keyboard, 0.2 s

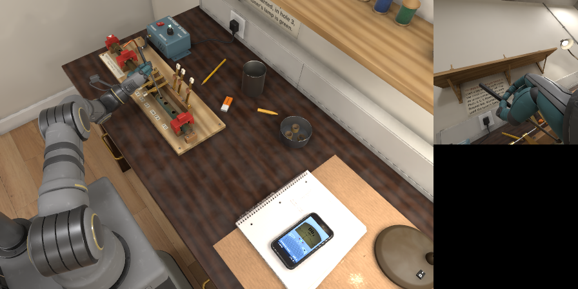R -220 739 806, 36 3 93, 79 -53 -29, 0, tips 15 30 91, 16 44 92, 6 37 53. Base. Camera 884, 0 83 56, 100 0 0

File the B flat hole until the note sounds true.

> d1 f3 s1
